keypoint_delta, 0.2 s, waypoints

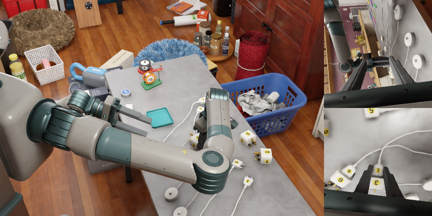R 136 1116 1083, -12 98 14, -75 0 -66, 31. L -82 985 1044, 93 29 -24, -28 96 8, 63. Camera 1151, -2 65 76, 100 2 0

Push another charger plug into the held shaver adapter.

R500500501513501508489501487 L500500500507475499493525503
